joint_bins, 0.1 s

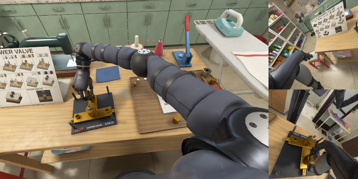R joints 79 6 -88 38 117 -95 -110, 572 -35 85, 0 0 -100, -78 63 0, 34, tips 15 21 124, 24 70 126, 6 70 126, -10 40 66, -21 39 59. L joints -37 62 86 133 85 -104 23, 291 467 313, 0 0 -100, -98 -18 0, 96, tips 15 12 123, 21 -106 124, 4 -106 125, -13 -107 122, -28 -104 102. Torso joints 647. Base. Head -30 50. Camera 117 -37 594, 56 -32 -77, -50 -87 0

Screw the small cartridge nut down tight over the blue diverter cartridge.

127 140 130 146 129 146 154 45 129 136 126 127 124 127 128 125 126 128 128 126 128 128 126 128 128 128 128 128 128 128 255 128 128 128 128 128 128 128 128 128 128 128 128 128 128 128 128 128 128 128 128 128
